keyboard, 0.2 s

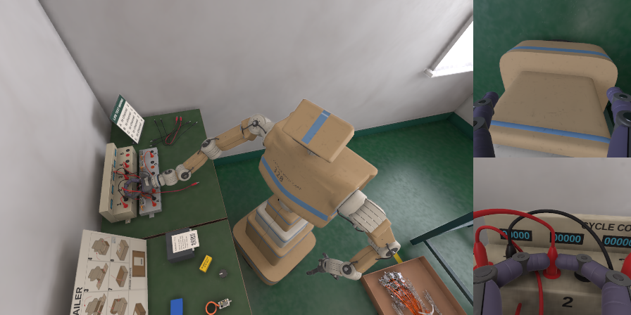R -548 992 535, -94 3 -33, -33 0 94, 4, tips 0 -10 129, 0 10 130. L 500 1388 282, -4 96 26, -73 15 -66, 126, tips 0 75 146, 0 -74 147. Base. Camera 1890, 2 80 61, 100 -2 0

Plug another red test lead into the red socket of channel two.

R> x4 thumb 0 -6 4 index 0 8 6
